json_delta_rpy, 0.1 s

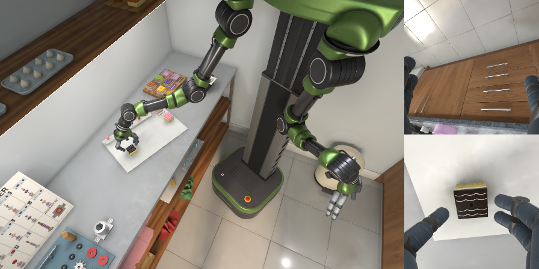R 644 -413 72, 0 1 -100, -100 0 0, 55, tips 0 -36 145, 12 36 146, -12 35 147. L 175 521 214, 21 37 -90, -97 16 -16, 126, tips 0 75 145, 12 -74 147, -12 -74 147. Base. Camera 773 397 1119, -37 -46 -81, -75 66 -3

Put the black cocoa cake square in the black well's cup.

{"right": {"position": {"x": 0.6, "y": 1.0, "z": -5.8}, "grip": 0.44}}
